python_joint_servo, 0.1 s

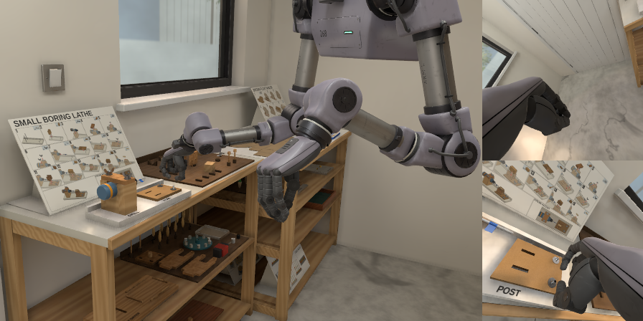R joints -4 5 87 -31 -68 71, 416 -391 61, 0 -1 -100, 47 -88 1, 10, tips 16 29 109, 22 64 110, 5 43 75, -11 40 66, -27 37 60. L joints -20 10 135 0 -80 0, 345 322 213, -3 16 -99, -100 5 4, 0, tips 14 -41 124, 21 -51 125, 5 -50 125, -11 -51 122, -29 -52 109. Torso joints 787. Base. Camera 645 990 493, -31 -92 -25, -95 31 4
right.servo_j([-0.069, 0.079, 1.526, -0.536, -1.191, 1.232])
right.gripper.move(0.010)
right.move_thumb(0.016, 0.029, 0.109)
right.move_index(0.022, 0.064, 0.110)
right.move_middle(0.005, 0.043, 0.075)
right.move_ring(-0.011, 0.040, 0.066)
right.move_little(-0.027, 0.037, 0.060)
left.servo_j([-0.349, 0.176, 2.359, 0.002, -1.401, 0.004])
left.gripper.move(0.000)
left.move_thumb(0.014, -0.041, 0.124)
left.move_index(0.021, -0.051, 0.125)
left.move_middle(0.005, -0.050, 0.125)
left.move_ring(-0.011, -0.051, 0.122)
left.move_little(-0.029, -0.052, 0.109)
torso.move(0.787)
base.move(0.000, 0.000, 0.000)

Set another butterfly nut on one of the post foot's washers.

right.servo_j([-0.069, 0.079, 1.525, -0.536, -1.191, 1.232])
right.gripper.move(0.013)
right.move_thumb(0.015, 0.026, 0.113)
right.move_index(0.022, 0.068, 0.116)
left.move_thumb(0.014, -0.043, 0.122)
left.move_index(0.021, -0.050, 0.124)
left.move_middle(0.005, -0.049, 0.125)
